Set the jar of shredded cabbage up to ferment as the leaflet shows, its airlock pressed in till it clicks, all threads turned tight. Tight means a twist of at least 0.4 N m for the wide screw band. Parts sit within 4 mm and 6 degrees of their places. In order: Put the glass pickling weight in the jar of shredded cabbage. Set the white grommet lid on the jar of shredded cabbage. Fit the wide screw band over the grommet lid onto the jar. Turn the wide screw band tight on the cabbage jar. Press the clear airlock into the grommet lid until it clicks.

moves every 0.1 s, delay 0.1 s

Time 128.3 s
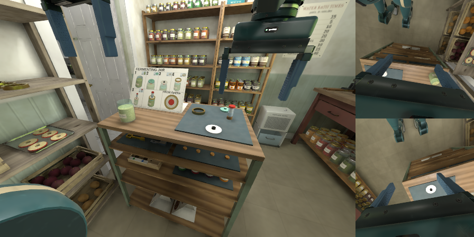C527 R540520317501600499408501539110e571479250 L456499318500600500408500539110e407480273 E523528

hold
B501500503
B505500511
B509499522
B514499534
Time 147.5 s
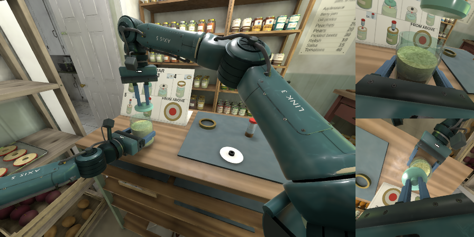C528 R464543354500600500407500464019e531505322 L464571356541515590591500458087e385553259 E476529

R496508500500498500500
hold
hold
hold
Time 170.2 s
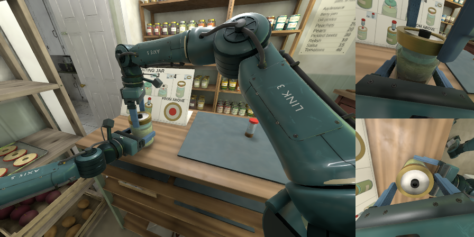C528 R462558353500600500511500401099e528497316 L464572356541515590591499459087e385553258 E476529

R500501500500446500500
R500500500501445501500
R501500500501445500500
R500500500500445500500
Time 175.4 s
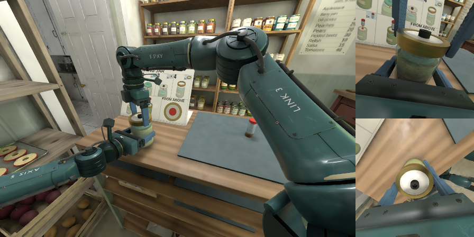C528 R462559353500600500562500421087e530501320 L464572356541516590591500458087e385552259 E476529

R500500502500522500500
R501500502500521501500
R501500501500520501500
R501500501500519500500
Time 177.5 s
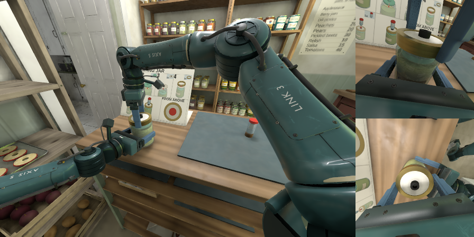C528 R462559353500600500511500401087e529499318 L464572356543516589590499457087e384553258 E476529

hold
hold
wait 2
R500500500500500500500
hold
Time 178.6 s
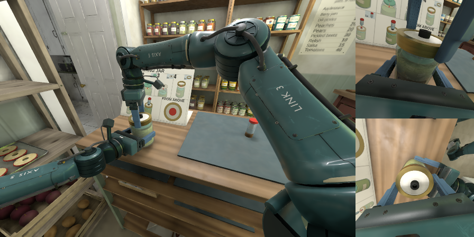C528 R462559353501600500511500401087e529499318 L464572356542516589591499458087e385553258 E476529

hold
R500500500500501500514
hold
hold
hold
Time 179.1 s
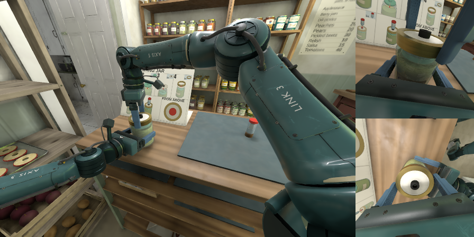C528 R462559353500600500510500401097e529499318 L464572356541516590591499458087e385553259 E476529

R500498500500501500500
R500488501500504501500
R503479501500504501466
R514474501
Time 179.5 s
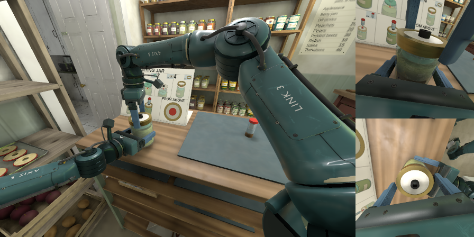C528 R462557353500600500508500400101e529498317 L464572356541516590591499458087e385553259 E476529

R528476502
R542484503500497500500
R551494503500494500500
R554501503500493500500
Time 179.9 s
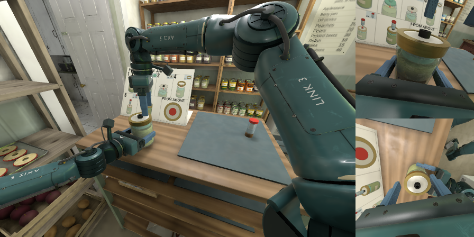C528 R476547354500600500509500400068e544493316 L464572356541516590591499458087e385553259 E476529

R553503503500493499500e551503501
R553504504500493499500e550509502
R554505504500493500500
R553506503500493500500e549517498
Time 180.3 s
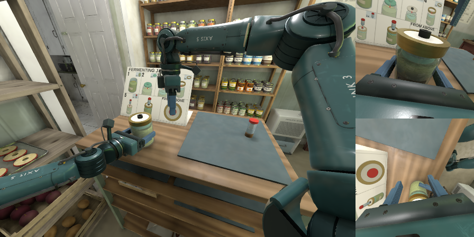C528 R496548356500600500518500402067e561494317 L464572356541516590591499458087e385553258 E476529

R553505503500492499500e547521497
R553505504500492499500e543520494
R553505504500493500500e541518489
R553506503500493500500e538518487
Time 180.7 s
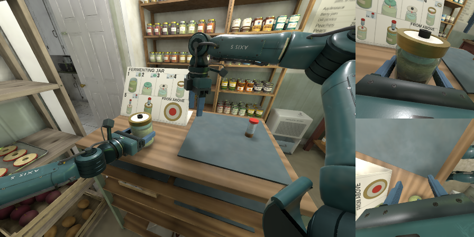C528 R519550357500600500529500404067e581502315 L464572356541516590591499458087e385553258 E476529

R553505504500493499500
R554505504500493499500
R553505504500493500500
R553506504500493500500e528529488
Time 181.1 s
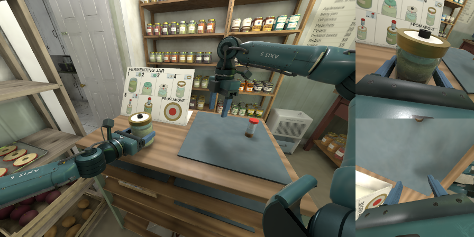C528 R544553359500600500540500408067e601514307 L464572356541516590591499458087e385553258 E476529

R553505504500493499500
R552505503500493499500
R548504503500493500500
R542504503500494500500
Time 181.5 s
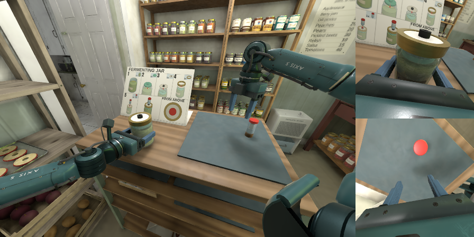C528 R564555360500600500548500412067e608523303 L464572356541516590591499458087e385553258 E476529

R534503503500495499500
R525502503501497499500
R517502502501498499500
R508501500
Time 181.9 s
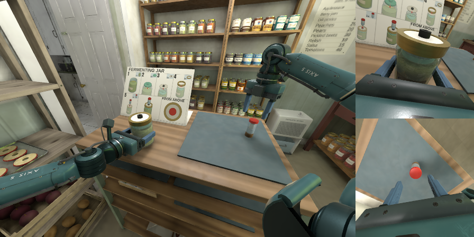C528 R580556361500600500555500416067e613530299 L464572356541516590591499458087e385553259 E476529

R502500500
hold
hold
R499512500500500500486
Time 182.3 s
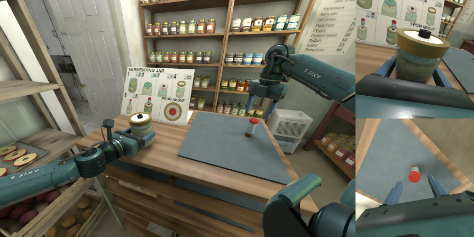C528 R581556361500600500555500417067e613530299 L464572356541516590591499458087e385553259 E476529

R498523500
R499530500
R499531501
R500526501
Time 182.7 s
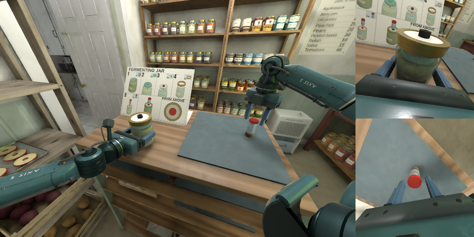C528 R581566361500600500555500417053e614533298 L464572356541516590591499458087e385553258 E476529

R500519500
R500510500
hold
hold
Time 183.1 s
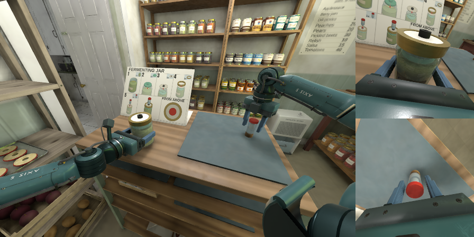C528 R581573362500600500555500417053e615537297 L464572356541516590591499458087e385553259 E476529

R500500500499500501460
R500500500499500501460
R500500500500500500460
R500500500500500500460
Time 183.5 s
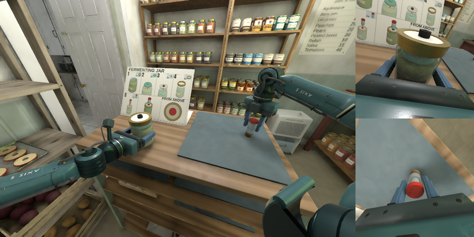C528 R581573362500600500555500417035e615537297 L464572356541516590591499458087e385553259 E476529

R500500500500500500490
R500500500500500500490
R500500500500500500490
R501500500500500500490
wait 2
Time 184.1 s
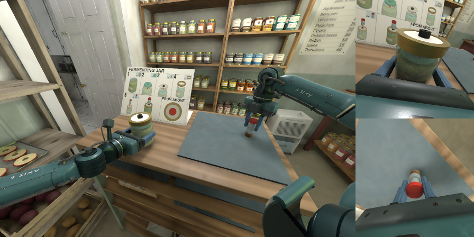C528 R581573362500600500555500417034e615537297 L464572356541516590591499458087e385553259 E476529

hold
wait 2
R500488500
R497477499
R486470496
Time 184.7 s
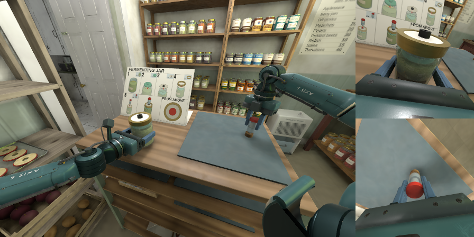C528 R581568361500600500555500417034e615535298 L464572356541516590591499458087e385553259 E476529

R473470491
R460474487
R453481485
R450485483e486477511
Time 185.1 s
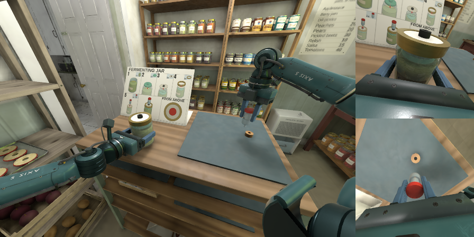C528 R568558358500600500555500417034e612530301 L464572356541516590591499458087e385553259 E476529

R449487483e483475512
R449488484e480475513
R448489485e476474514
R448489487500500500500
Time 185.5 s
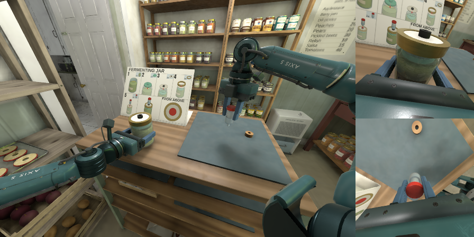C528 R543552350500600500555500417034e602517307 L464572356541516590591499459087e385553259 E476529

R447489489
R447490492
R447489494
R447489496e457476512
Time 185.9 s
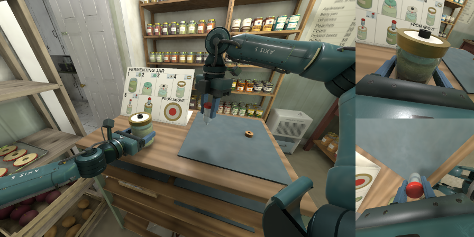C528 R520547346500600500556500417034e587506314 L464572356541516590591499459087e385553259 E476529

R446489498e454477510
R446489501
R446489504
R446489506
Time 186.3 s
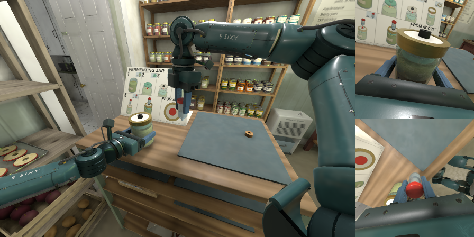C528 R497543346500600500556500417034e566498318 L464572356541516590591499459087e385553259 E476529

R447489508
R449489510
R451489512
R457491512
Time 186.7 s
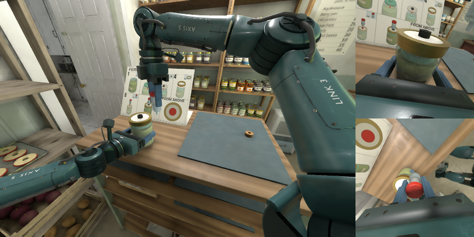C528 R475538350500600500556500417034e542497319 L464572356541516590591499459087e385553259 E476529

R465493510
R475495508
R483496506
R492498504
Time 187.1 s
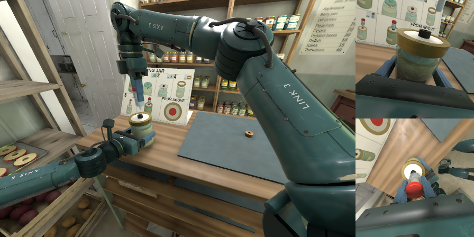C528 R463536353500600500556500417034e529499318 L464572356541516590591499459087e385553259 E476529

hold
R501500500
hold
R500501500
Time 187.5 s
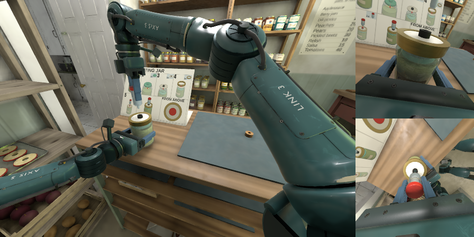C528 R462536353500600500556500417034e526499317 L464572356541516590591499459087e385553259 E476529

R500507500
R501514500
R501519500
R500519500
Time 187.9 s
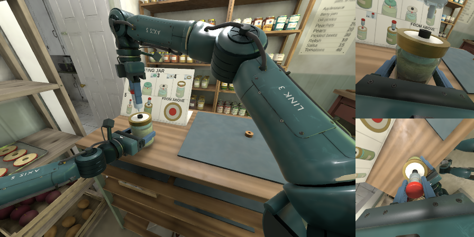C528 R462540353500600500556500417034e527500318 L464572356541516590591499458087e385553259 E476529

R499515500
R500510500
R500505500
hold
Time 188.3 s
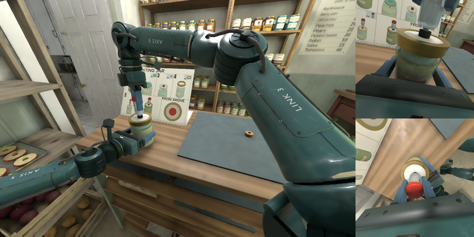C528 R462546353500600500556500417034e529502320 L464572356541516590591499458087e385553259 E476529

hold
R500504500
R500507500
R500510500
R500514500
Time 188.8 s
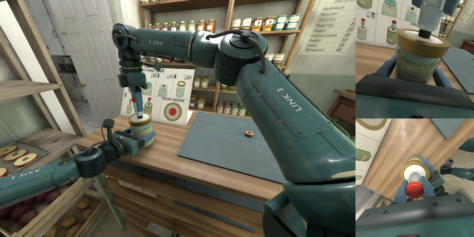C528 R462546353499600501556501417034e530502321 L464572356541516590591499459087e385553259 E476529

R500517500
R500519500
R500520500
hold
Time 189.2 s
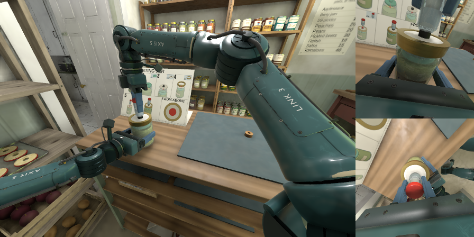C528 R462547354498600501555502417035e531502321 L464572356541516590591499459087e385553259 E476529

hold
R500516500499500498500
R500515500
R500511500
R500505500
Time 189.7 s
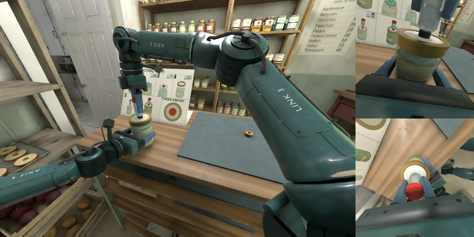C528 R462548354499600501555502417034e530502321 L464572356541516590591499459087e385553259 E476529

R500501500
R500498500
hold
hold
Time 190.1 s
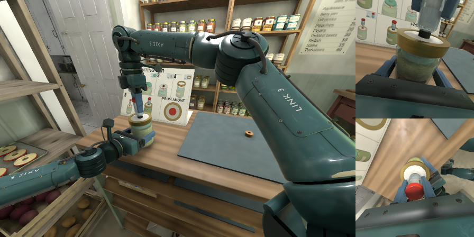C528 R462547353500600501555501417034e530502320 L464571356541516590591499459087e385553259 E476529

R500498499499500500514 L500500500501500501513
hold
R501498500 L500501500
L500501500
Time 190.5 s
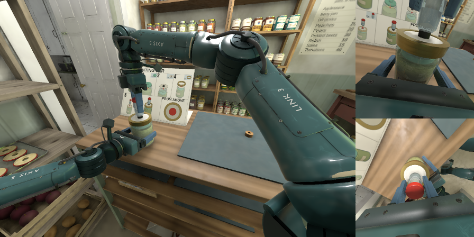C528 R462547353499600500555501417046e530502321 L464571356541515590591500459099e385553259 E476529

R500499500500500499516 L499500499500500500510
R500491500 L496499491
R500480500500500500500 L492498482
R500468499 L487497472
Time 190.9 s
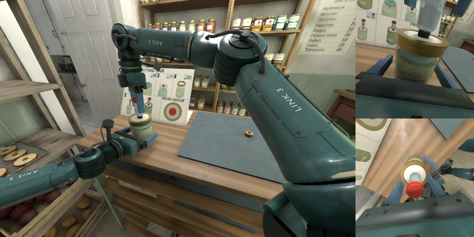C528 R462544353500600500555500417064e529501319 L463571353541515590591500459110e382553255 E476529

R502462496 L484496465
R513467485 L482495461
R524477473e533478493 L482495461
R532487467 L485495466
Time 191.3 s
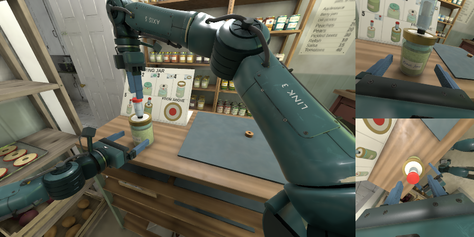C528 R464531351500600500555500417064e529497316 L457570341541515590591500459110e376552245 E476529

R531494467 L488496472
R526498471 L491498480
R521499476 L494499487
R515499482 L497499493
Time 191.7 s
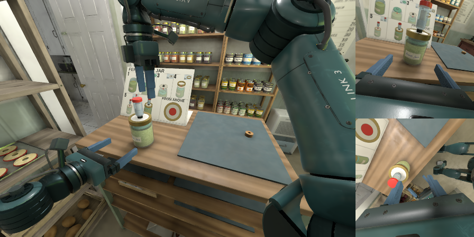C528 R477527338500600501555501417064e547490314 L451568328541515590591500459110e371550232 E476529

R511500489
R506500494
hold
hold
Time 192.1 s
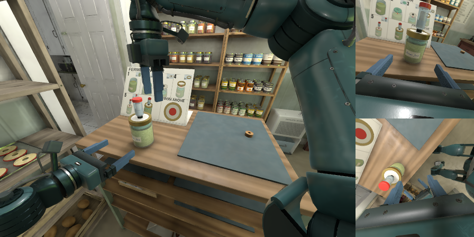C528 R482527332500600501555501417064e553489313 L450568326541515590591500459110e370550230 E476529

hold
hold
hold
hold
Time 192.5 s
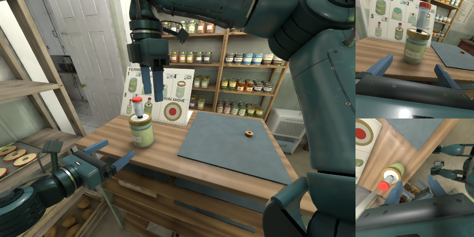C528 R482527332500600500555500417064e553489313 L451568326541515590591500459110e370550230 E476529

hold
hold
hold
hold
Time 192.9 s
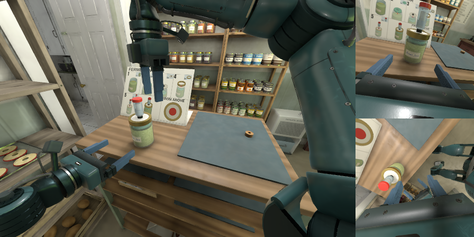C528 R482527332500600500555500417064e553489313 L451568326541515590591500459110e370550230 E476529

done
